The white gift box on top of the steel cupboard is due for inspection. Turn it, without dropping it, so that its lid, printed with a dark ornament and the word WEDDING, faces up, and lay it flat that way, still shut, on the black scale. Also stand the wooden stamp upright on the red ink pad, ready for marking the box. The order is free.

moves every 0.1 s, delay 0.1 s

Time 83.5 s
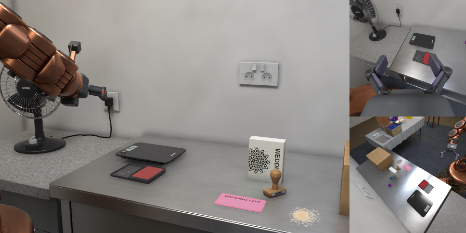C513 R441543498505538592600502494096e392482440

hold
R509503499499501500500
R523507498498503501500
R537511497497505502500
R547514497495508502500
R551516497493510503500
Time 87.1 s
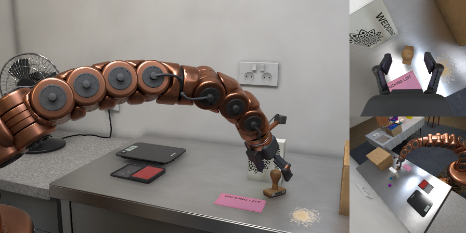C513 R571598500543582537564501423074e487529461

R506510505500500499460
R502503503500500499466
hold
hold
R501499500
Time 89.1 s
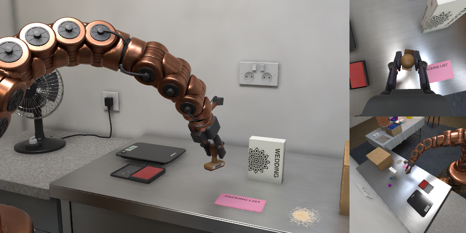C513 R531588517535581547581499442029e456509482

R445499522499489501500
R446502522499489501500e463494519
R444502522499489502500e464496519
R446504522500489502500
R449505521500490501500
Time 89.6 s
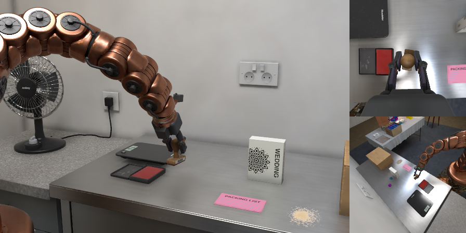C513 R502587528525582552590499457029e436504491

R454507519500491501500
R463510514499493502500
R473511511499495501500
R485509506e492504507
R494504502e497503504
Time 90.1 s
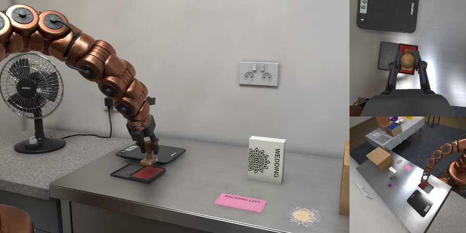C513 R481591536518582555595500470029e423503496

R499500500500499501500e500501501
hold
hold
R500507500
R500514501
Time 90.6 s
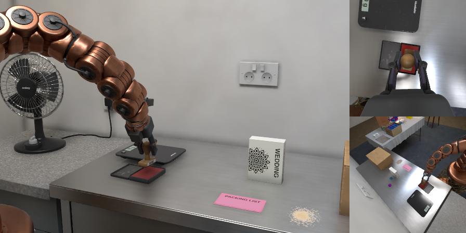C513 R479592537516582555596500471029e422503497

R500516500
R500512500500500500527
R499507500
hold
R500500500
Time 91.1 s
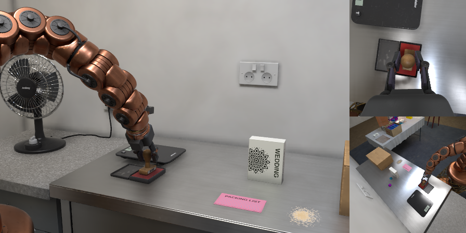C513 R479599537516582555596500471039e426506497

hold
hold
hold
hold
R502485495500500500540
R505471491
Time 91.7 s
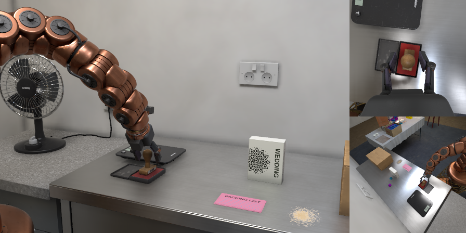C513 R479598537516582555596500471056e426506497

R513464490497497498500e492490498
R522467491492493496500
R524474493489490495500
R524481495487488494500
R525486496487487494500
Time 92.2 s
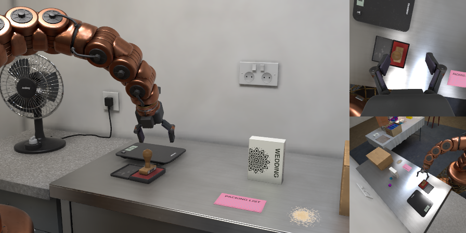C513 R487583533516586548598493480084e424501497

R526487497487487494500
R527488498487488494500
R527489499487488493500
R527492499487487494500
R527493499487487494500
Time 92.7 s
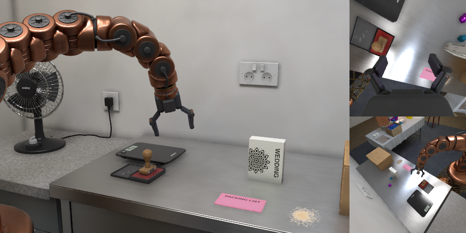C513 R502575532518595526597479509096e434502498

R528493500487487493500e527504495
R527493501487487494500e529502494
R528495501487488494500e530506496
R529495500487488493500e529511498
R529495500487487493500e528512502
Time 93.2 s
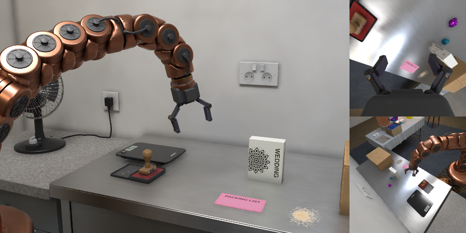C513 R517572532525597507589474537096e450505496

R530497501487487493500e526515506
R529497501487488493500e523516511
R529497501486488493500e519517515
R529499501486488494500e516517518
R528498501486488493500e513516520
